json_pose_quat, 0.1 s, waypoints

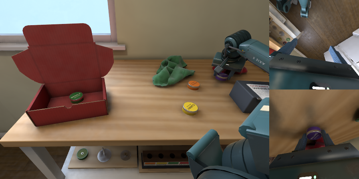R 294 -740 29, 13 -45 -88, 96 28 0, 50. L 281 307 192, 0 0 -100, 0 100 0, 110. Base. Head -37 36. Camera 99 -53 350, 65 -49 -58, -60 -80 0
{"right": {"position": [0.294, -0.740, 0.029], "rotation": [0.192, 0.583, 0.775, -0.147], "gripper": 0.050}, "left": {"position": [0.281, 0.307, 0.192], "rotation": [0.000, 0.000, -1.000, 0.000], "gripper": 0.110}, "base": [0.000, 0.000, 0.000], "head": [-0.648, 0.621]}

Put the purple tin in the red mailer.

{"right": {"position": [0.311, -0.684, 0.084], "rotation": [0.193, 0.583, 0.776, -0.147], "gripper": 0.035}, "left": {"position": [0.281, 0.308, 0.192]}, "base": [0.001, 0.000, 0.001], "head": [-0.640, 0.620]}
